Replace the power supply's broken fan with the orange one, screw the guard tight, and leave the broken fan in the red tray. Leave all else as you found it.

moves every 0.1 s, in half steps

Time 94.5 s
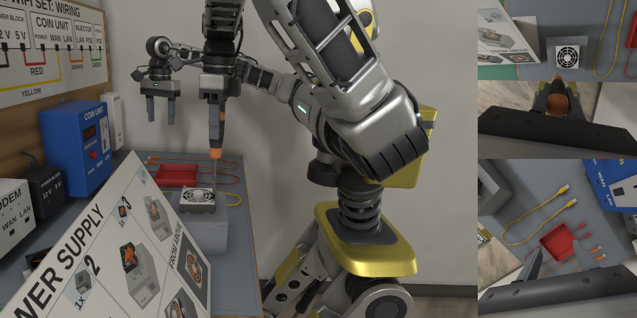C519 R444556478500600500406500533059e503515518 L491544404501600499530500595029e500474335

L500500500500622500500
L500500500500622500500
L500500500498622499500e471538496
L498500499498620499500
L499500502498620499500
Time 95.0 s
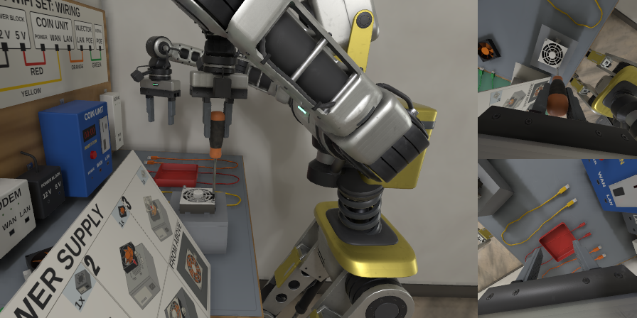C519 R444556478500600500406500533059e503515518 L491544404500600498599500515029e492484333

L499500502501622498500e477536498
L499500502501622498500
L500500500500622500500
L500500500497622500500e480534503
L500500500498622499500
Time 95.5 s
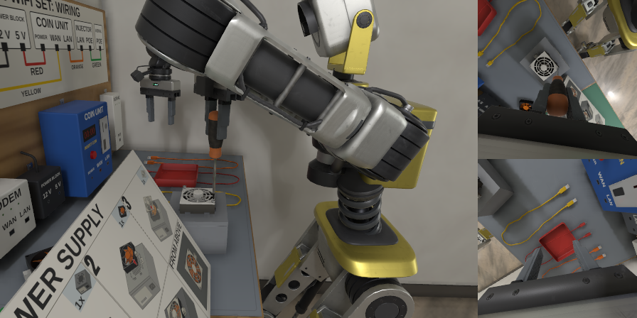C519 R444556478500600500406500533059e503515518 L491544404499600499557500418029e486494333

L500500503498622499500
L499500502500622500500e485534504
L500500503500622500500
L502500501500622500500e490526503
L500502500498614499500e498504499
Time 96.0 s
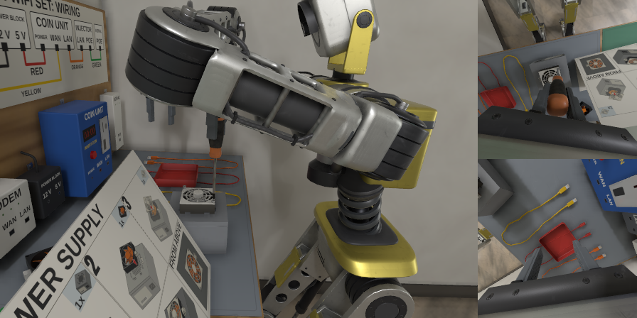C519 R444556478500600500406500533059e503515518 L491544405499600501451500413029e482503334

L500508500500572500500
L500512500500520500500
L500510500500456500500
L500506500500406500500e511472495
L500506500500382500500
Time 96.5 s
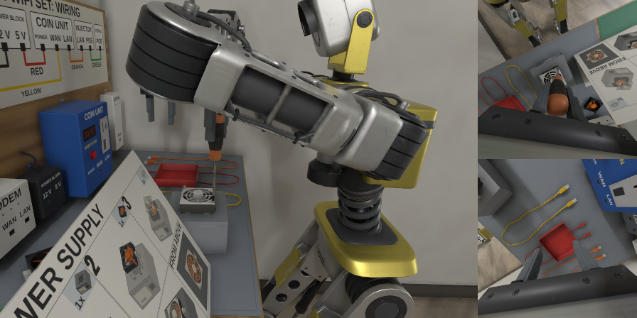C519 R444556478500600500406500533059e503515518 L491545405499600500452500412029e483500334

L501504498500376500500
L501504498500376500500e518464496
L501504498500376500500
L501504498500376500500
L501504498500376500500
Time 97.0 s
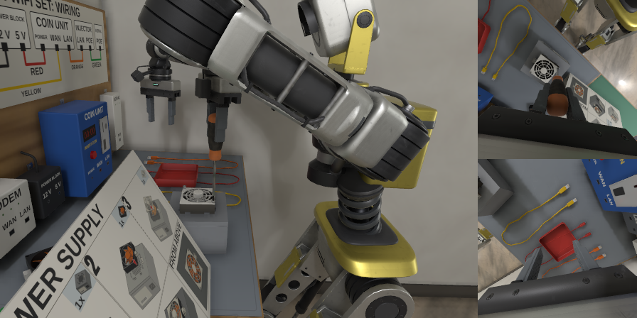C519 R444556478500600500406500533059e503515518 L491545404499600499558500418029e488491333

L501504498500376500500
L501504498500376500500
L503504500500376500500
L503504500500376500500
L502504501500376500500
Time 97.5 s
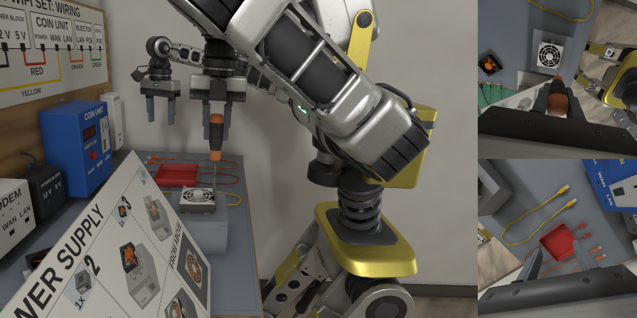C519 R444556478500600500406500533059e503515518 L491545404500600498599500516029e493483333

L502504501500376500500e530460507
L502504501500376500500
L502504501500376500500
L502504501500376500500e538460512
L502504501500376500500
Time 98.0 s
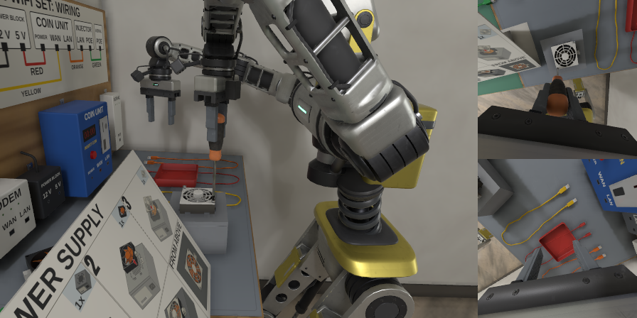C519 R444556478500600500406500533059e503515518 L491545404502600499528500596029e501473335

L502504501500376500500
L502504501500376500500
L502504501500376500500e549458528
L502504501500384500500
L502504501500426500500
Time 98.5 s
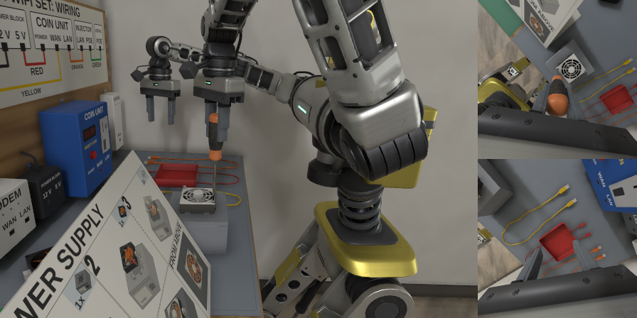C519 R444556478500600500406500533059e503515518 L491545405501600501428500569029e513463341

L500504500500470500500
hold
hold
L500494500
L502484501500508500500
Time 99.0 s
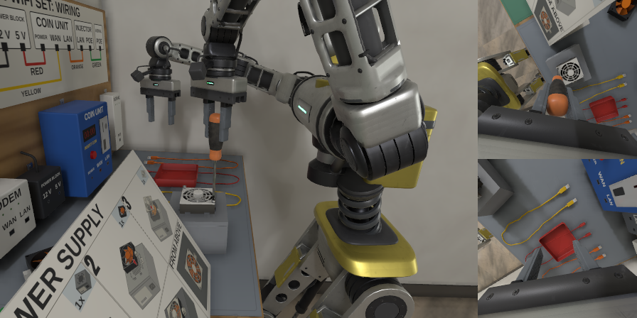C519 R444556478500600500406500533059e503515518 L491545405501600501419500559029e515462342

L502484501500542500500
L500492500500580500500
L498498499498602499500
L498498499498608499500
L500498500500610500500e463532483
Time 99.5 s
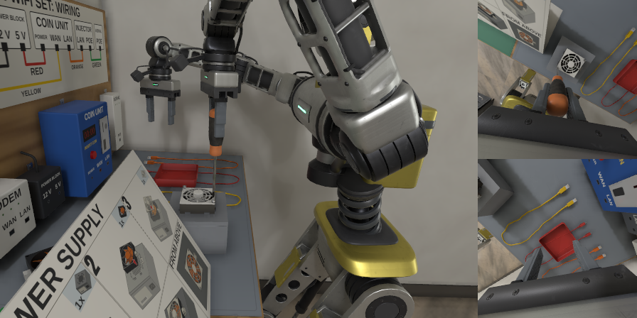C519 R444556478500600500406500533059e503515518 L491542405501600500476501597029e507468337

L500498500500610500500
L500500500500608500500
L499500502501608498500
L498498499500610500500
L498498499500610500500e475532494
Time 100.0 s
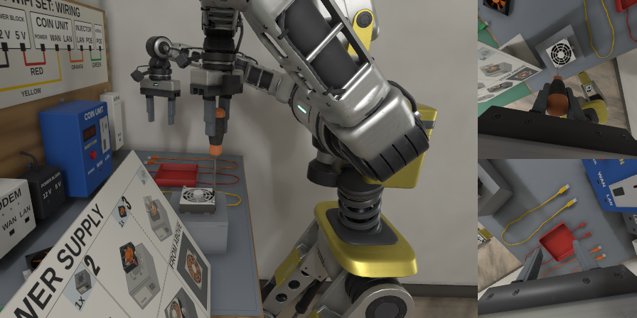C519 R444556478500600500406500533059e503515518 L491542405501600499569500572029e498477334

L500500500500610500500
L499500502498608499500
L500500500498608499500
L500500500500610500500e478530499
L500498500500610500500
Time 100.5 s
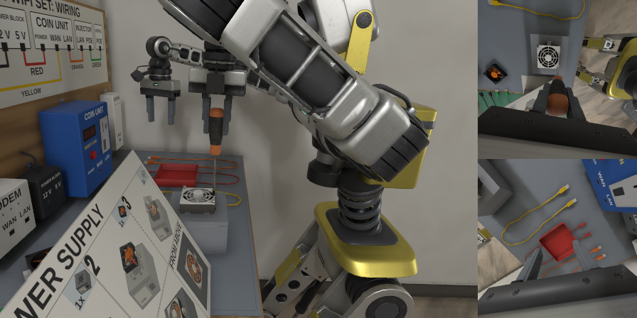C519 R444556478500600500406500533059e503515518 L491542405500600499598500481029e491486333

L500498500498608499500
L499500502498608499500
L499500502500608500500e483530500
L500500500500608500500
L500500500498608499500
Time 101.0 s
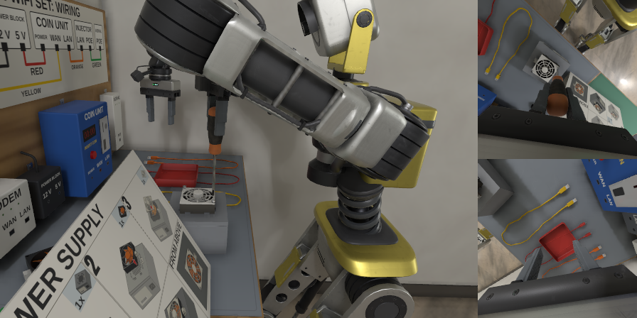C519 R444556478500600500406500533059e503515518 L491542405498600500537500407029e486495333

L500502500498606499500
L499502502500604500500e489528502
L500504500500602500500
L500506500498596499500e494514501
L500506500498580499500e501498498
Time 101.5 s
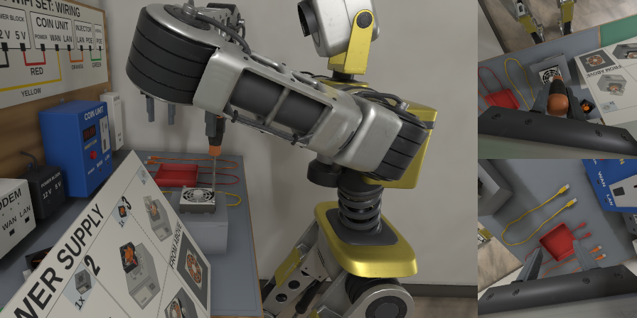C519 R444556478500600500406500533059e503515518 L491543405499600501447500415029e483502334

L500506500500560500500
L502502501500532500500
L500500500500512500500
hold
hold
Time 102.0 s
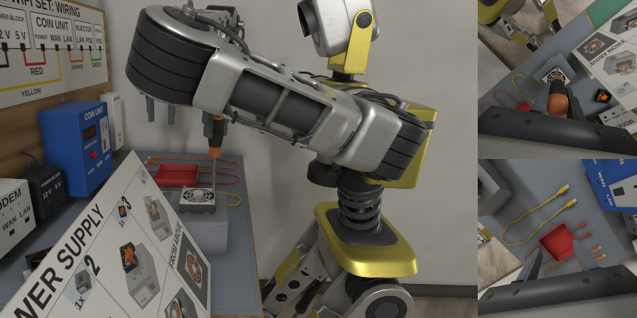C519 R444556478500600500406500533059e503515518 L491543405499600501425500434029e483503334

R504492466474494509500 L453478501499468502500
R509484435447488516500 L407460500497436500500e515460503
R513478423434484519500 L384462501497422500500e517452510
R513474421433484518500 L382478499498422503500e509468521
R514474419432484515500 L380500500499422502500e496494529
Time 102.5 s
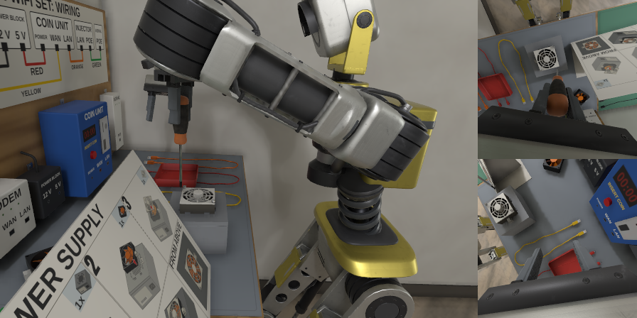C519 R446552464490591459403500523059e511520524 L469537405499600498467498406029e485495337

R514476419431484514500 L387518500499428502500e491508533
R515476417430484512500 L427518499500454503500
R517476418429484510500 L473508500500482503500
R517478418430484509500
R517482421431486507500
